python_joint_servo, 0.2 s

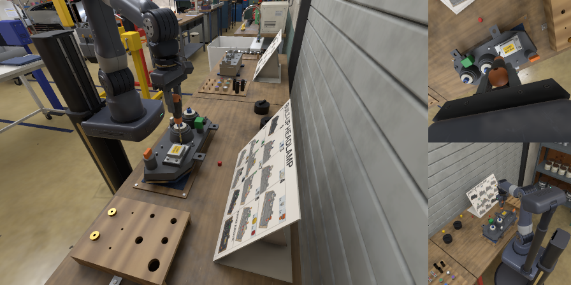R joints 28 15 94 0 71 -16, 390 -178 1115, 0 0 -100, -21 -98 0, 32. Torso joints 561. Base. Camera 649 -701 1417, -20 76 -63, 97 23 -3
arm.servo_j([0.495, 0.265, 1.636, 0.000, 1.237, -0.278])
arm.gripper.move(0.032)
torso.move(0.561)
base.move(0.000, 0.000, 0.000)

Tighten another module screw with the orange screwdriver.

arm.servo_j([0.499, 0.267, 1.650, -0.001, 1.221, 0.087])
arm.gripper.move(0.000)
